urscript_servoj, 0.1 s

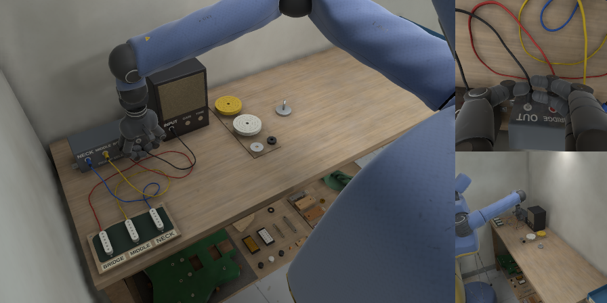R joints 105 -17 -109 77 -69 11 84, 703 380 47, 14 3 -99, -19 98 0, 2, tips 0 -14 159, 15 7 160, -15 13 161. Torso joints 652. Base. Camera -107 420 821, 65 -26 -71, -37 -93 0
servoj([1.8242, -0.2959, -1.9077, 1.3434, -1.2059, 0.1849, 1.4661])
rq_move(252)
set_thumb([0.000, -0.014, 0.159])
set_index([0.015, 0.007, 0.160])
set_middle([-0.015, 0.013, 0.161])
set_torso([0.652])
set_base([0.000, 0.000, 0.0000])

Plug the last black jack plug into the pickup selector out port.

servoj([1.8249, -0.2960, -1.9076, 1.3418, -1.2056, 0.1845, 1.4656])
rq_move(255)
set_thumb([0.000, -0.012, 0.158])
set_index([0.015, 0.006, 0.159])
set_middle([-0.015, 0.010, 0.159])
